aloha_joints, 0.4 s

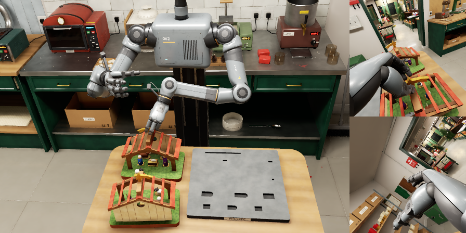R joints 27 31 0 99 -84 35 -137, 614 -105 603, 12 98 17, 98 -15 13, 96, tips 17 -13 122, 29 106 123, 6 107 125, -18 107 121. L joints 33 24 -68 118 -1 -80 96, 458 -114 239, 8 -40 -91, -100 -5 -7, 23, tips 17 -27 124, 25 -66 124, 6 -66 125, -13 -40 66. Torso joints 869. Base. Camera 1660 284 1251, -78 -18 -60, -17 98 -7
[0.582, 0.418, -1.191, 2.068, -0.011, -1.392, 1.667, 0.24, 0.017, -0.027, 0.124, 0.025, -0.066, 0.124, 0.006, -0.066, 0.125, -0.013, -0.040, 0.066, 0.474, 0.539, 0.000, 1.733, -1.473, 0.611, -2.399, 1.00, 0.017, -0.013, 0.122, 0.029, 0.106, 0.123, 0.006, 0.107, 0.125, -0.018, 0.107, 0.121, 0.869, 0.000, 0.000, 0.000]

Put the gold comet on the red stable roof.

[0.620, 0.438, -1.140, 2.211, 0.056, -1.531, 1.647, 0.52, 0.016, -0.011, 0.124, 0.027, -0.082, 0.124, 0.006, -0.082, 0.125, -0.013, -0.040, 0.067, 0.474, 0.540, -0.001, 1.736, -1.476, 0.610, -2.394, 1.00, 0.017, -0.013, 0.122, 0.029, 0.106, 0.124, 0.006, 0.107, 0.125, -0.018, 0.107, 0.121, 0.869, 0.000, 0.000, 0.000]
